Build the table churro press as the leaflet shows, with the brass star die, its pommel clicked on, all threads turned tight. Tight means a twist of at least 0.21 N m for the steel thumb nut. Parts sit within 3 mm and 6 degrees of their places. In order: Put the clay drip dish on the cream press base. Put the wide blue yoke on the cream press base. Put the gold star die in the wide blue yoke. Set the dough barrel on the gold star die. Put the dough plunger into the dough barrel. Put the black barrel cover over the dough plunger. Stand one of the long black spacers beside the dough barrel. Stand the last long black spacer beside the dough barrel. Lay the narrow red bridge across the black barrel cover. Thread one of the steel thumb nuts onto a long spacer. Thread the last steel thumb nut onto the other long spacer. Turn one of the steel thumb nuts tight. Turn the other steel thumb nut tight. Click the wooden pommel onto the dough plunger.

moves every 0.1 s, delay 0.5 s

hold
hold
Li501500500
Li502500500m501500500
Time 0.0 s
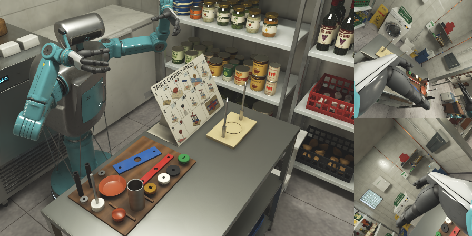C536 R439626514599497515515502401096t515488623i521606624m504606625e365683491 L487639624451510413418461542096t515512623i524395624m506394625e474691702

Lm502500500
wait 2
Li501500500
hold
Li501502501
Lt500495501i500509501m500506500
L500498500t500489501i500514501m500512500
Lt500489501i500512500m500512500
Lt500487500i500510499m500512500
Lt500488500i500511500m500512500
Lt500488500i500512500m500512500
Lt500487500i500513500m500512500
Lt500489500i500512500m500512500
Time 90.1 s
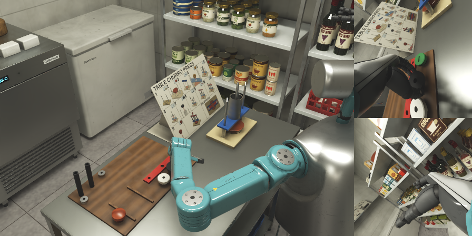C536 R665611580419497559559502581096t515488623i521606624m504606625e711678553 L498733492481598502501502400051t515486624i524421625m506420625e512682395

L529470535500511500500
Re501500500 L532471533500511500500e493476536
L534472532500512500500e497473537
L534471531500512500500
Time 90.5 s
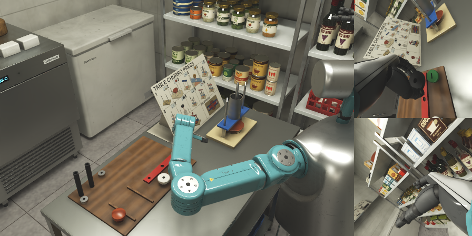C536 R665611580419497559559502581096t515488623i521606624m504606625e711678553 L504715503481598504492502400051t515486624i524421625m506420625e508677404

L534472531500512500500
L534472531501512499500
L535472530501512499500
L535472530500511500500
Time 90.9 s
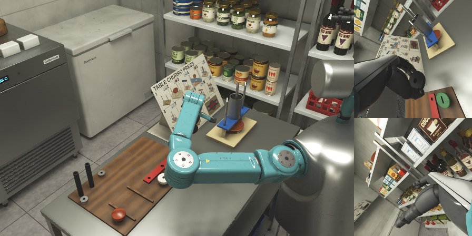C536 R665611580419497559559502581096t515488623i521606624m504606625e711678553 L518703517482598506475501403051t515486624i524421625m506420625e504668420

L534472531500511500500e514476539
L534473533500512500500t500478496
L534474533501512500500
L535476534501510500500
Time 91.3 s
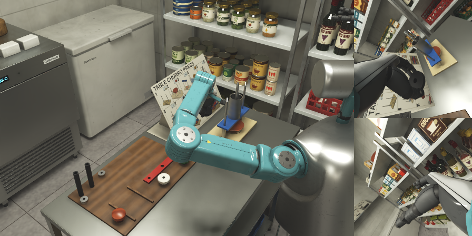C536 R665611580419497559559502581096t515488623i521606624m504606625e711678553 L533690530483598509458502409051t515486624i524421625m506420625e505658436

L535479535501508500500
L534485534500507500500e527489539
L532493532501505500500e526491533
L524501525
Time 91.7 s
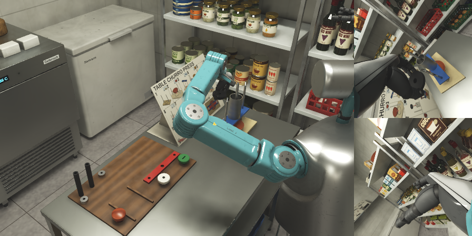C536 R665611580419497559559502581096t515488623i521606624m504606625e711678553 L548679543485598511443501418051t515486624i524421625m506420625e511648453

L514508515
L506510506500500500500
hold
hold
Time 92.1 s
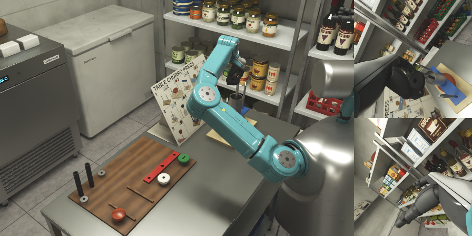C536 R665611580419497559559502581096t515488623i521606624m504606625e711678553 L563671557487598513434501425051t514486624i524421625m506420625e522643470

hold
L500503501500500499500
L499507501499500499500
L499509501
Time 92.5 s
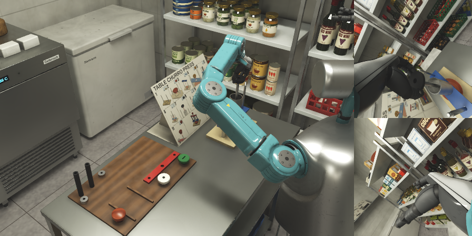C536 R665611580419497559559502581096t515488623i521606624m504606625e711678553 L569674563487598513433501425051t514486624i524421625m506420625e527643477

L500508500
L500510500
L500514500
L500523500
L500531500
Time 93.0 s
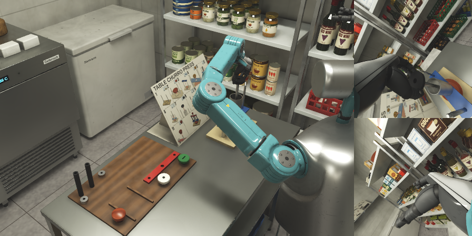C536 R665611580419497559559502581096t515488623i521606624m504606625e711678553 L569675563487598513433501426051t514486624i524421625m506420625e527644478

L500532500e494512500
L500528500e495509499
L500519500e498504500
L500511500
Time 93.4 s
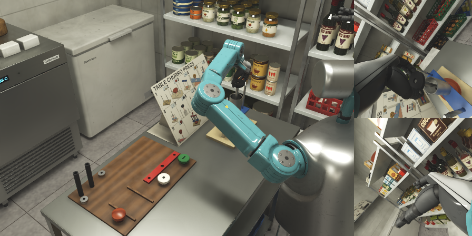C536 R665611580419497559559502581096t515488623i521606624m504606625e711678553 L569680563487598513433501426051t514486624i524421625m506420625e526646478

L500505500t502478496m501511498
hold
hold
Lt501483497i499508499m500508498
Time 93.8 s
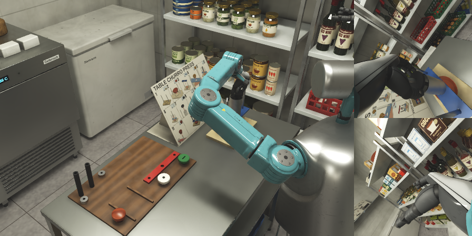C536 R665611580419497559559502581096t515488623i521606624m504606625e711678553 L569693563487598513433501425051t514486624i524421625m506420625e523651478

Lt500494500i499503500m500503500
Lt500501500i500499500m500499500
Lt500501500
Lt500501500i500498500m500498500
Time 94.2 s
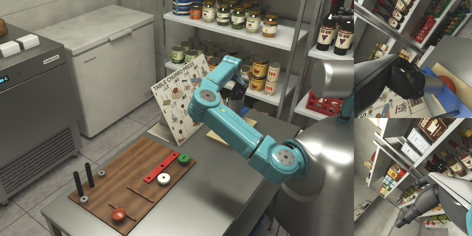C536 R665611580419497559559502581096t515488623i521606624m504606625e711678553 L569695563487598513433501425051t514486624i524421625m507421625e523651477

Lt500502500i500497500m500498500
Lt500505500i500494500m500494500
Lt501507500i500493500m500493500
Lt501505500
Lt501502500
L500499500
L500490500
L500479500
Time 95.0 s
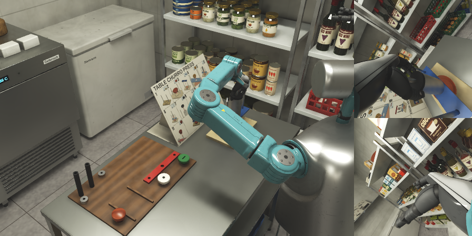C536 R665611580419497559559502581096t515488623i521606624m504606625e711678553 L569696563487598513433501425059t514490624i524417625m507417626e523651478

L500465500
L500457500
L499459499
L496468497e506486498
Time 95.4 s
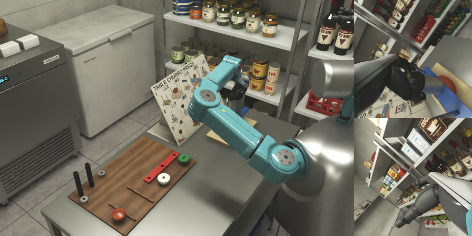C536 R665611580419497559559502581096t515488623i521606624m504606625e711678553 L569695563487598513433501426068t515495624i524412625m507412626e523651478

L485479490501499500500e496490488
L473486482502498501500
L461494474505496500500
L456498470509494499500
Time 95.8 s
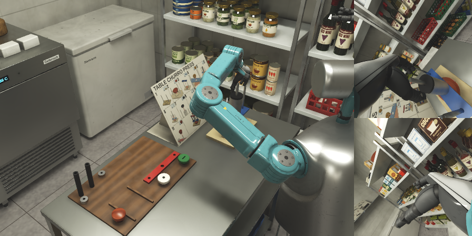C536 R665611580419497559559502581096t515488623i521606624m504606625e711678553 L569682563488598513433501425068t515495624i524412625m507412626e525647478

L454502467511491497500e468515444
L454504468511488496500
L454506469508485496500
L455508470506483496500
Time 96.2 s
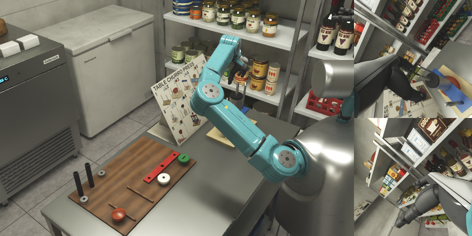C536 R665611580419497559559502581096t515488623i521606624m504606625e711678553 L564673560487598514434502425068t515495624i524412625m507412626e524643473

L457508471504482497500
L458508471501481498500
L459509472500481498500e498511467
L459510472501481498500
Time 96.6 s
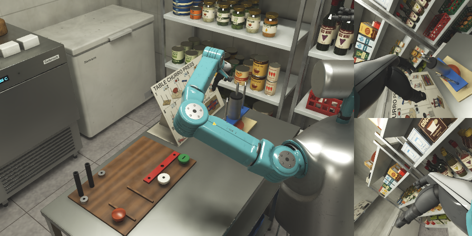C536 R665611580419497559559502581096t515488623i521606624m504606625e711678553 L543672547488596527445516418068t515495624i524412625m507412626e510650451

L459510472501481498500
L458511472501481499500
L458511473501481499500
L459511472501481498500
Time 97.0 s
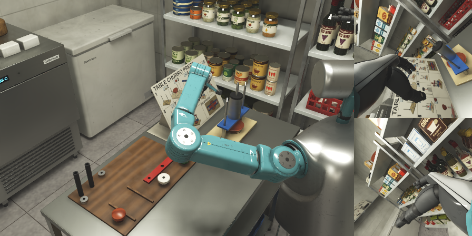C536 R665611580419497559559502581096t515488623i521606624m504606625e711678553 L524675535485594530469524408068t515495624i524412625m507412626e505658433

L459511472502481499500
L459511472502481499500
L459511472502481499500
L458511472502481499500
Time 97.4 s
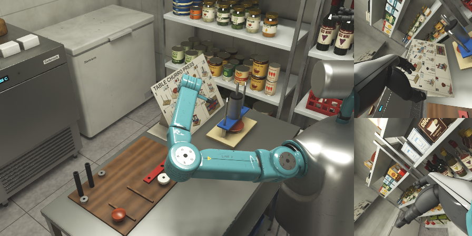C536 R665611580419497559559502581096t515488623i521606624m504606625e711678553 L506680524480594527496526404068t515495624i524412625m507412626e504664420

L458511472503480499500
L458511472503480500500
L459510472503481500500
L459510472503481500500
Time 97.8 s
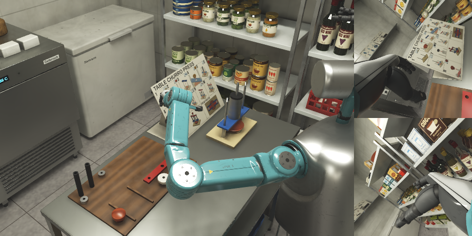C536 R665611580419497559559502581096t515488623i521606624m504606625e711678553 L488684512476594523523529407068t515495624i524412625m507412626e506671411

L459510473503481499500
L458511472504481499500
L458510472504482500500
L457511472504482500500
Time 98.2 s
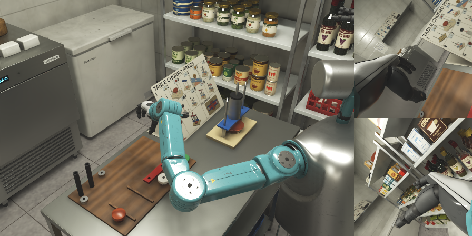C536 R665611580419497559559502581096t515488623i521606624m504606625e711678553 L469689501471594519549532419068t515495624i524412625m507412626e508675404

L456511471504483498500
L455511470504484496500
L455511470503487496500
L455512471502490497500
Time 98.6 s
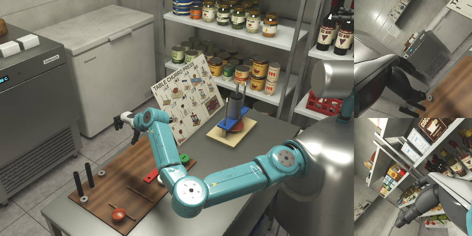C536 R665611580419497559559502581096t515488623i521606624m504606625e711678553 L451694489468594515570534437068t515495624i524412625m507412626e509677401

L457514472501492497500
L462514475500495498500
L473514482499497500500
L483512489
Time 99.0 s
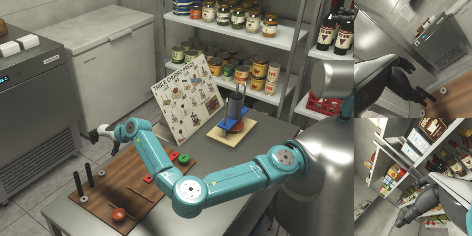C536 R665611580419497559559502581096t515488623i521606624m504606625e711678553 L432698477468594513584534459068t515495624i524412625m507412626e509677402

L492507496
hold
hold
hold
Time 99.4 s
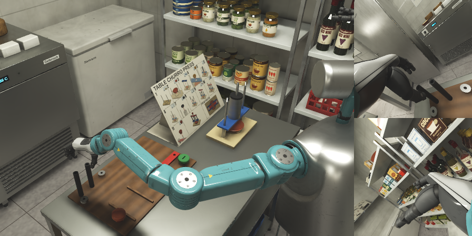C536 R665611580419497559559502581096t515488623i521606624m504606625e711678553 L414704466472595511590530470068t515495624i524412625m507412626e506675409

L500508500t500494500i500506500m500506500
L500516500t500488500i500511500m500511500
L500521500t500488500i500512500m500512500
L501521500t500489500i500511500m500512500
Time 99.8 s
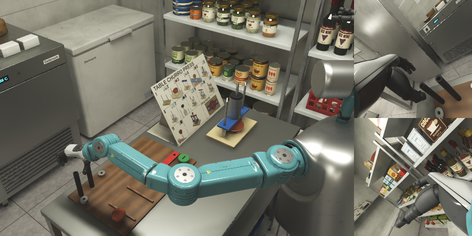C536 R665611580419497559559502581096t515488623i521606624m504606625e711678553 L409707463471595510591531471068t515495624i524412625m507412626e505675411

L501518500t500499500i499501500m500502500
L500515500t501492499i499504500m499504499
L500511500t500499500i500503500m500502500
L500507500t500496500
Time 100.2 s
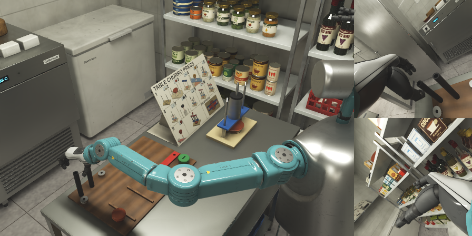C536 R665611580419497559559502581096t515488623i521606624m504606625e711678553 L409712463471595509591531471054t515488624i524419625m507419626e506675411

L500504500t500495499i500503499m500504499
Lt500499500i500501500m500501500
Li500499500
hold
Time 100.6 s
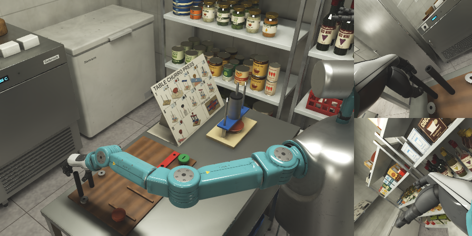C536 R665611580419497559559502581096t515488623i521606624m504606625e711678553 L409719463471595510590531471040t516480624i523425625m506426625e506676411

Lt500499500i500502500m500502500
Lt500496500i500505500m500505500
Lm500505500
Lt500496500i500505500m500505500
Lt500497500i500505500m500505500
Lt500497500i500505500m500505500
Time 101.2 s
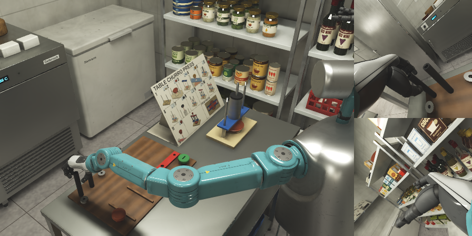C536 R665611580419497559559502581096t515488623i521606624m504606625e711678553 L409720463471595510591531471035t515478624i524428625m506429625e506677411

Lt500497500i500505500m500505500
Lt500496500i500505500m500505500
Lt499496500i500505500m500505500
Lt499499500i500505500m500503500
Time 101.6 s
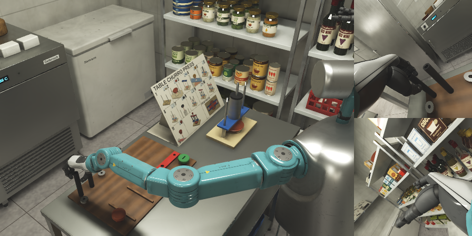C536 R665611580419497559559502581096t515488623i521606624m504606625e711678553 L409720463471595510590531471025t516474624i524434625m506434625e506677411

Lt500501500i500505500m500500499
Lt500495499i499502499m500503498
Lt501487496i499503498m500506497
Lt501484496i499503498m499507498
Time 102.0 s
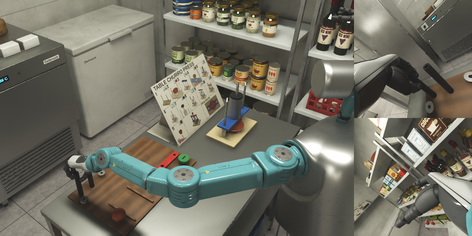C536 R665611580419497559559502581096t515488623i521606624m504606625e711678553 L409720463471595510590531471016t516471624i524440625m506440626e506677411

L500499500t501486496i499504498
L500490500m499508497
L501481500t501489497
L508475501
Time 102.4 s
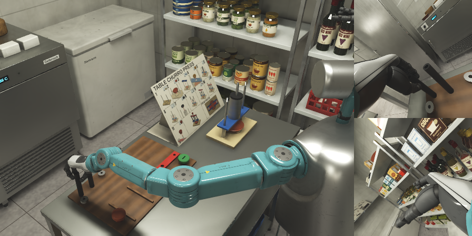C536 R665611580419497559559502581096t515488623i521606624m504606625e711678553 L409720463471595510590531471014t515471624i524443625m507441625e506676411

L518474502
L532475503500501500500
L543477505500502500500t499487496i499504499
L549480509500504500500t499486495i499505498m500508496
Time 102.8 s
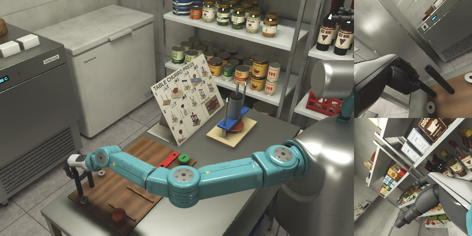C536 R665611580419497559559502581096t515488623i521606624m504606625e711678553 L409718463471595510591531471011t516468624i524443625m506441626e506676411

L551482513500505499500t500484495i499506498m500509496e512507477
L551484516500506499500t500483495i499507498e509507484
L550485520499507498500i499506498e506505490
L549486524499508498500t500483494e501501497
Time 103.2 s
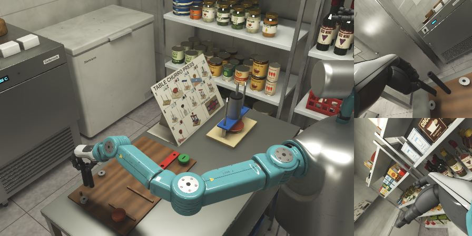C536 R665611580419497559559502581096t515488623i521606624m504606625e711678553 L419707464471595510590531470011t516468624i523443625m506441625e508676404

L547486529500509498500e499499502
L544486533500510498500e495497508
L542486535499510498500
L540487537499510498500
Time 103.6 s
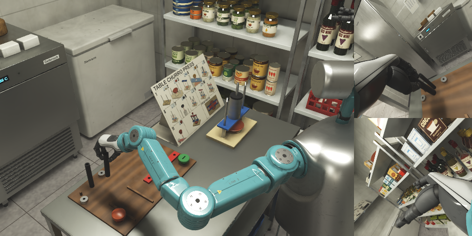C536 R665611580419497559559502581096t515488623i521606624m504606625e711678553 L441700469471595512588531463010t516468624i524444625m506441625e513679394

L539487539500510499500t499485495i499504498
L538487540500510499500t499487496i499504499m499508496
L536486540499510499500t499488496i499503499
L535487541499510498500t499489497m500508497
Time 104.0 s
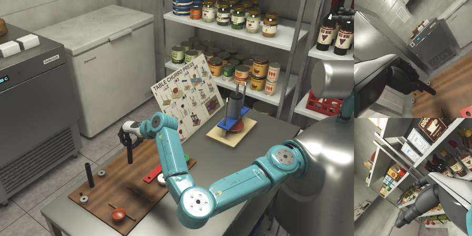C536 R665611580419497559559502581096t515488623i521606624m504606625e711678553 L460694480474596515583530452010t516468624i524444625m506441625e513679394

L535488541499510499500
L535487541500510499500m500507497
Re500500500 L535487541500510499500e494483536
L535487541499510499500
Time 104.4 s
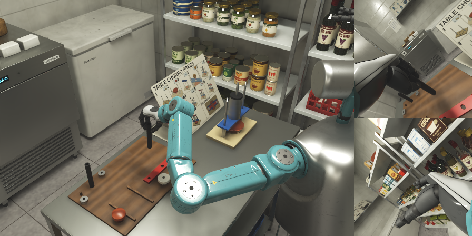C536 R665611580419497559559502581096t515488623i521606624m504606625e711678553 L477688496478596517575528441011t516468624i524443625m506441625e508675403

L536487541499510499500
L537488540500510499500
L537487540500510499500
L538487539500510499500e506484538
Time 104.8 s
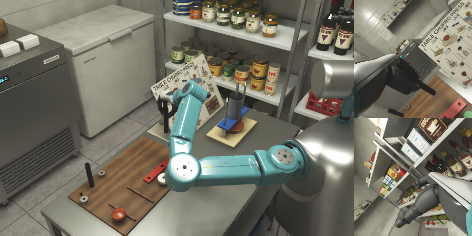C536 R665611580419497559559502581096t515488623i521606624m504606625e711678553 L493682513482596519566526430011t515469624i523444625m507441626e504670418

L538487538500510500500e509483538
L539487537500509500500e512484540
L540487536499509499500e514486539
L541487535499510499500e516487537
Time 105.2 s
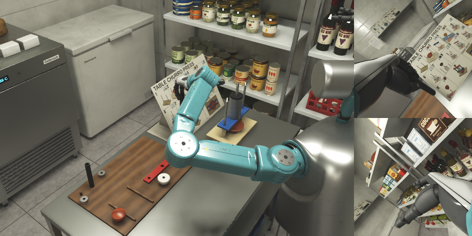C536 R665611580419497559559502581096t515488623i521606624m504606625e711678553 L509677530486597520556525421011t515469624i523444625m506441625e504662434

L542487534500510500500e519486536
L543486533500510500500
L544487531500509500500
L545488530500508500500
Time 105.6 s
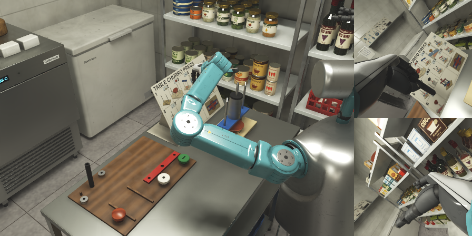C536 R665611580419497559559502581096t515488623i521606624m504606625e711678553 L526672546489597520544523413011t515469624i523444625m506441625e508656451

L545488530500507500500
L546488529500505500500e534488532
L547490528500504499500t500487496m500508497e536487528
L545493526501503500500t500485495m500508496
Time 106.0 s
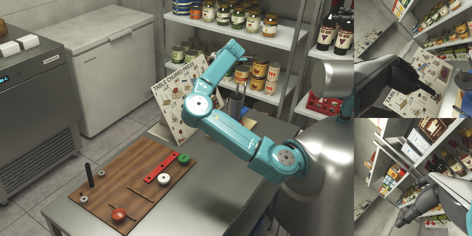C536 R665611580419497559559502581096t515488623i521606624m504606625e711678553 L545666559493598520531521408011t515469624i523444625m506441625e517650467

L541497523501502500500t500483495i499504499m499509496
L530504516t500482494i499505498m499510495
L517508509t499488496i500502499m499507497
L506506504m500508497
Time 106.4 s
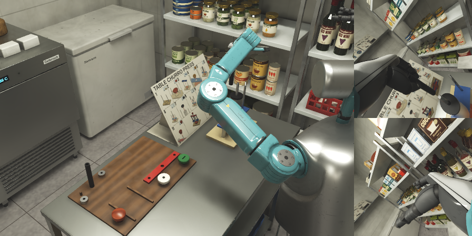C536 R665611580419497559559502581096t515488623i521606624m504606625e711678553 L565661571495598520523520405011t515469624i523444625m506441625e530645481

L502502501
hold
L500500500
hold
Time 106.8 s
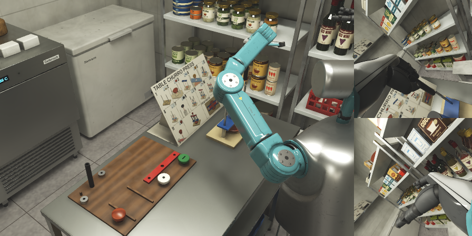C536 R665611580419497559559502581096t515488623i521606624m504606625e711678553 L580661579496598520521521404010t515468624i523444625m506441625e544643491

L500502500499500502500
L502505500499500503500
L502507501
L501508500
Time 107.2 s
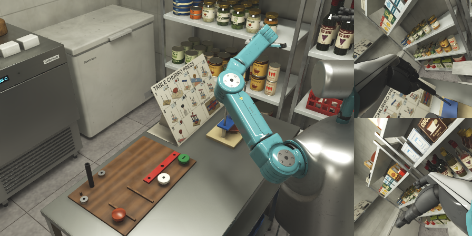C536 R665611580419497559559502581096t515488623i521606624m504606625e711678553 L581662580496598521521521404011t515468624i524443625m506441626e545643492

L500509500
L500511500
L500519500
L500528500
L499537500e491514501
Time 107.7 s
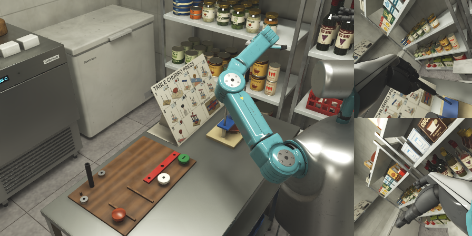C536 R665611580419497559559502581096t515488623i521606624m504606625e711678553 L582664580493598520520521404011t515468624i524443625m506441626e546644492

L500542500e492515502
L500544500
L500543500
L500538500
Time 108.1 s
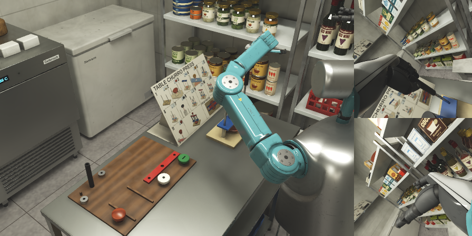C536 R665611580419497559559502581096t515488623i521606624m504606625e711678553 L582668580493598520520521404011t515468624i524443625m506441626e544646492

L500531500
L500521500
L500512499t501489497m499509496
L500505500
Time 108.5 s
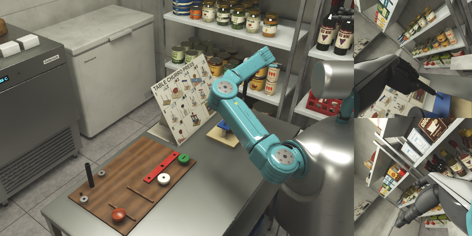C536 R665611580419497559559502581096t515488623i521606624m504606625e711678553 L581684580493598520520521404011t515468624i524443625m506441626e540653493

hold
hold
hold
Lt500494498i500501500m500504498
